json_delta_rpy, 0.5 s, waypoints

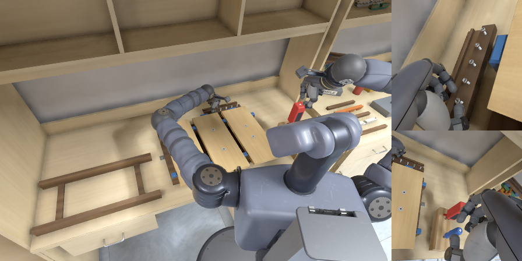R 360 -81 1135, 0 0 -100, 100 0 0, 10, tips 18 29 106, 18 65 108, 6 43 74, -10 40 66, -22 39 59. L 696 209 786, 0 0 -100, -94 34 -1, 10, tips 18 -29 107, 18 -64 108, 7 -44 74, -10 -41 66, -22 -39 59. Base. Camera -271 243 1624, 69 5 -72, 8 -100 1

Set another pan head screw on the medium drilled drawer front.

{"right": {"position": {"x": 0.2, "y": 0.2, "z": 0.3}, "grip": 0.10, "thumb": {"thumb_x": 0.0, "thumb_y": 0.2, "thumb_z": 0.0}, "index": {"index_x": 0.0, "index_y": 0.0, "index_z": -0.1}, "middle": {"middle_x": -0.1, "middle_y": 0.0, "middle_z": 0.1}, "ring": {"ring_x": 0.0, "ring_y": -0.1, "ring_z": 0.0}, "little": {"little_x": 0.5, "little_y": -0.1, "little_z": -0.5}}, "left": {"position": {"x": 0.1, "y": 0.3, "z": 0.0}, "rotation": {"roll": 0.5, "pitch": 0.1, "yaw": -0.8}, "grip": 0.03, "thumb": {"thumb_x": 0.0, "thumb_y": -5.0, "thumb_z": 0.0}, "index": {"index_x": 0.0, "index_y": 5.0, "index_z": 0.0}, "middle": {"middle_x": 0.0, "middle_y": 0.0, "middle_z": 0.1}, "ring": {"ring_x": -0.1, "ring_y": -0.1, "ring_z": 0.2}, "little": {"little_x": 0.2, "little_y": 0.1, "little_z": -0.1}}}
